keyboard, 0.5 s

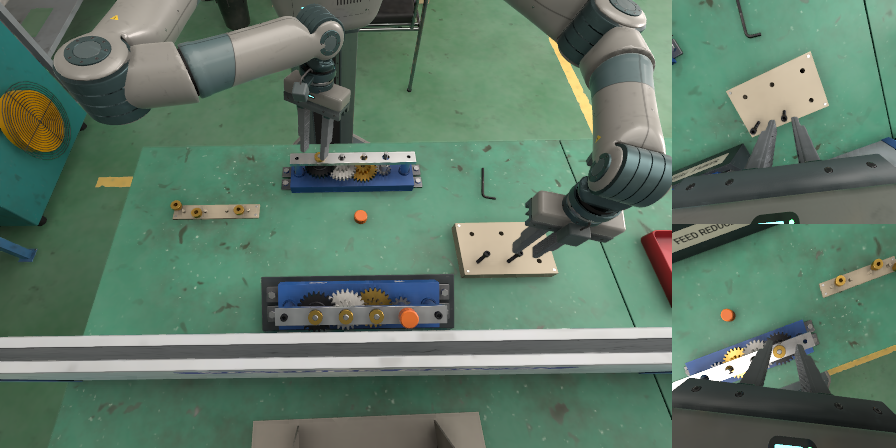R -58 609 495, -10 98 -18, -88 0 47, 41. L 385 621 248, 0 100 0, 97 0 -25, 28. Base. Camera 736, -1 90 44, 100 1 0

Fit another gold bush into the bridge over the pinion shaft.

R> a105 f6 s25 i3 q8 l1 L> a1
